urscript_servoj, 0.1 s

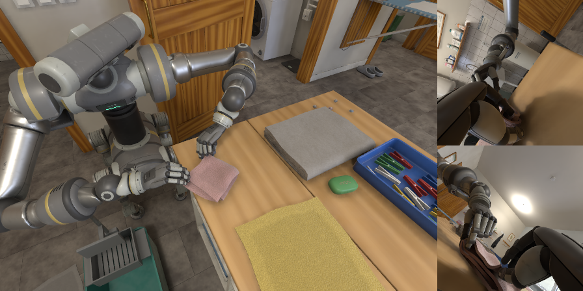R joints 98 34 -70 121 -137 10 -160, 619 131 39, 21 80 -56, 14 54 83, 5, tips 13 30 104, 18 47 105, 3 48 105, -11 48 102, -24 50 92. L joints -29 85 73 136 114 -43 -58, 570 226 19, 37 -16 -92, -12 97 -22, 10, tips 13 -23 105, 13 -55 105, 5 -36 61, -8 -34 54, -18 -33 49. Torso joints 64. Camera 982 64 563, -60 30 -74, 44 90 0
servoj([1.7071, 0.5893, -1.2283, 2.1064, -2.3899, 0.1807, -2.7998]) # right
rq_move(240) # right
set_thumb([0.013, 0.030, 0.104]) # right
set_index([0.018, 0.047, 0.105]) # right
set_middle([0.003, 0.048, 0.105]) # right
set_ring([-0.011, 0.048, 0.102]) # right
set_little([-0.024, 0.050, 0.092]) # right
servoj([-0.5085, 1.4796, 1.2699, 2.3733, 1.9984, -0.7431, -1.0115]) # left
rq_move(224) # left
set_thumb([0.013, -0.023, 0.105]) # left
set_index([0.013, -0.055, 0.105]) # left
set_middle([0.005, -0.036, 0.061]) # left
set_ring([-0.008, -0.034, 0.054]) # left
set_little([-0.018, -0.033, 0.049]) # left
set_torso([0.064])

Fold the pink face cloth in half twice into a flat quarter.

rq_move(255) # right
set_thumb([0.014, 0.037, 0.102]) # right
set_index([0.018, 0.043, 0.104]) # right
set_middle([0.003, 0.046, 0.104]) # right
set_ring([-0.011, 0.042, 0.102]) # right
set_little([-0.024, 0.044, 0.092]) # right
rq_move(227) # left
set_thumb([0.013, -0.024, 0.105]) # left
set_index([0.013, -0.054, 0.105]) # left
set_little([-0.018, -0.033, 0.048]) # left
